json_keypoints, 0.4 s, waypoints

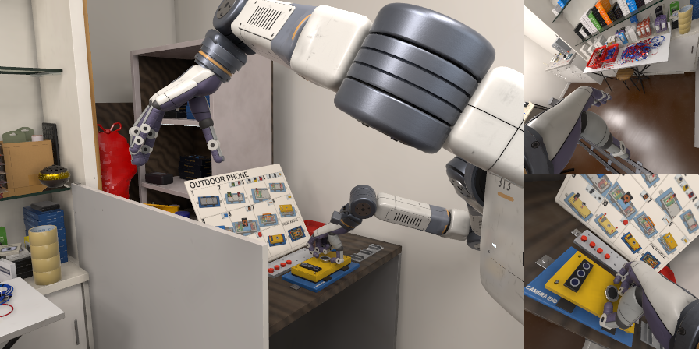R 306 -571 845, 0 0 -100, 72 -69 0, 25, tips 17 20 106, 17 75 107, 7 43 74, -10 40 66, -21 39 60. L 618 -93 1225, 0 0 -100, -100 0 0, 96, tips 15 12 123, 21 -106 124, 4 -106 125, -13 -107 122, -28 -104 102. Base. Camera 498 531 1311, -1 -98 -18, -100 1 -1
{"right": {"points": [305.0, -570.6, 965.3, 289.4, -555.4, 845.2, 321.7, -586.1, 845.4], "thumb": [16.7, 19.5, 106.1], "index": [16.5, 74.9, 107.1], "middle": [6.7, 43.3, 73.6], "ring": [-10.1, 40.0, 65.9], "little": [-21.2, 39.4, 59.7]}, "left": {"points": [617.9, -93.3, 1345.0, 560.0, -93.3, 1225.0, 676.0, -93.3, 1225.1], "thumb": [15.0, 12.0, 123.1], "index": [21.1, -105.6, 124.2], "middle": [4.0, -106.2, 125.3], "ring": [-12.6, -106.9, 121.5], "little": [-28.2, -104.4, 102.2]}, "base": [0.0, 0.0, 0.000]}

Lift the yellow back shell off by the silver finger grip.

{"right": {"points": [304.9, -570.7, 965.3, 291.7, -557.6, 845.2, 319.3, -583.9, 845.4], "thumb": [16.7, 23.5, 106.1], "index": [16.6, 68.6, 107.1], "middle": [6.7, 43.3, 73.7], "ring": [-10.2, 40.7, 65.1], "little": [-21.6, 39.2, 59.0]}, "left": {"points": [618.0, -93.0, 1345.1, 560.0, -93.1, 1225.1, 676.0, -93.0, 1225.1]}, "base": [0.1, 0.2, 0.000]}
